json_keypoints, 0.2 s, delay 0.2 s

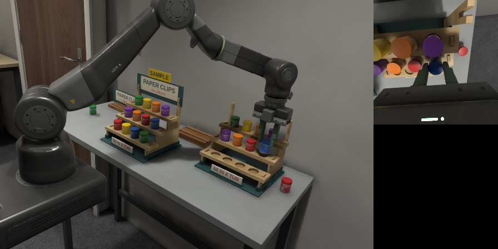R 592 -404 969, -1 0 -100, 2 -100 0, 32. Base. Camera -256 -732 1358, 73 57 -38, 64 -76 9
{"arm": {"points": [592.6, -403.9, 1088.6, 591.2, -378.5, 968.5, 592.4, -430.3, 968.7]}, "base": [0.0, 0.0, 0.000]}

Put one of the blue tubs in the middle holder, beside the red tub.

{"arm": {"points": [590.0, -404.6, 1085.8, 589.7, -380.1, 965.8, 590.8, -428.9, 965.7]}}
